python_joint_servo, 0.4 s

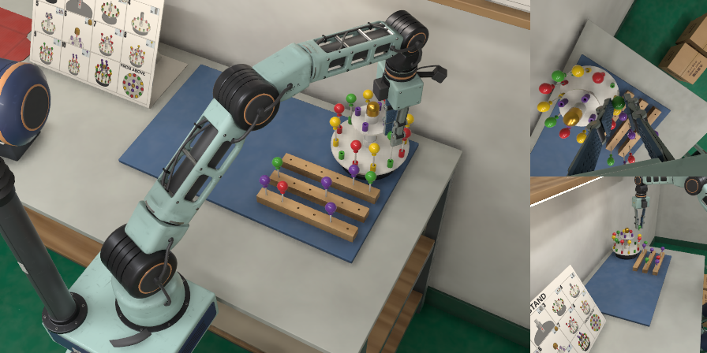R joints 19 44 -11 57 7 79 13, 595 -262 200, -1 0 -100, -67 -75 1, 24. Torso joints 305. Base. Camera -441 -613 1421, 51 35 -78, 50 -87 -6
arm.servo_j([0.337, 0.774, -0.191, 1.001, 0.130, 1.384, 0.231])
arm.gripper.move(0.024)
torso.move(0.305)
base.move(0.000, 0.000, 0.000)

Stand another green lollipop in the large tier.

arm.servo_j([0.333, 0.823, -0.180, 0.970, 0.136, 1.361, 0.223])
arm.gripper.move(0.020)
